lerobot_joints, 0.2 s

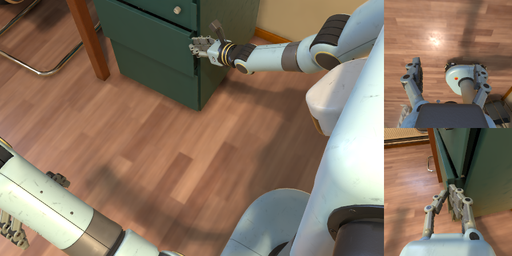R joints 24 13 29 3 18 -169, 588 -422 165, 89 -17 -42, -18 -98 1, 5. L joints 31 0 91 0 -115 0, 518 242 380, 0 0 -100, 0 -100 0, 104. Torso joints 307. Camera 154 270 1063, 27 -42 -87, -86 -52 -2
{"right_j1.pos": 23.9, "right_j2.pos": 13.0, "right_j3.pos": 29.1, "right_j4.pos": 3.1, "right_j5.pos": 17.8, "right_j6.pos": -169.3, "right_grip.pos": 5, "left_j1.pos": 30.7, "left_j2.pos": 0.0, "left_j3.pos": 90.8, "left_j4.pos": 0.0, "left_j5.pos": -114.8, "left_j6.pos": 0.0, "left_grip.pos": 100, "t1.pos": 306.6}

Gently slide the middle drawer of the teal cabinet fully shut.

{"right_j1.pos": 25.4, "right_j2.pos": 13.3, "right_j3.pos": 26.7, "right_j4.pos": 1.5, "right_j5.pos": 18.1, "right_j6.pos": -167.2, "right_grip.pos": 0, "left_j1.pos": 30.8, "left_j2.pos": 0.0, "left_j3.pos": 90.6, "left_j4.pos": 0.0, "left_j5.pos": -114.7, "left_j6.pos": 0.0, "left_grip.pos": 100, "t1.pos": 306.6}
